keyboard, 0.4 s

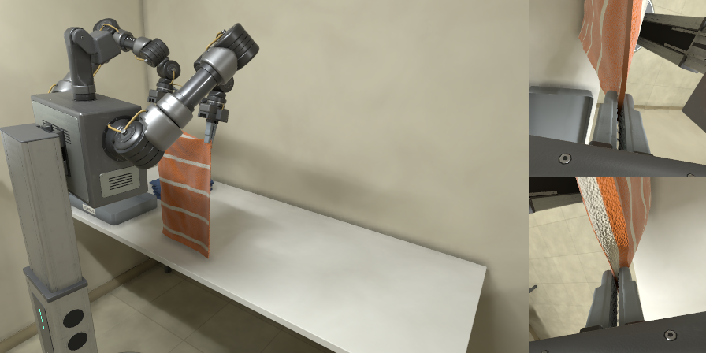R -185 372 1304, -17 95 -25, 54 31 79, 4. L -398 354 1448, -17 95 -25, -53 -30 -79, 4. Base. Camera 850, 1 36 93, 100 -4 0

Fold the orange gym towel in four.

R> x4 L> z2
